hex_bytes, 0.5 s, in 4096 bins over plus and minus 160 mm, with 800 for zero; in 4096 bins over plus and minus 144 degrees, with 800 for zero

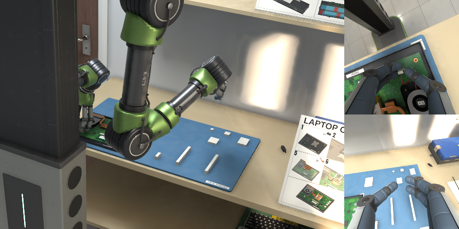R 194 733 1546, 37 68 63, 88 -3 -48, 15, tips 0 -17 146, 12 16 146, -12 15 147. L -280 966 1654, -5 94 -33, -62 23 75, 10, tips 0 15 145, 12 -8 145, -12 -16 147. Base. Camera 1854, 3 47 88, 100 -7 0

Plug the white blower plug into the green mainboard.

800800800800800800E0E80080080080080080080080080081E7BE75C7EF7EC7D3E368008008008007C38138008117F9800800800
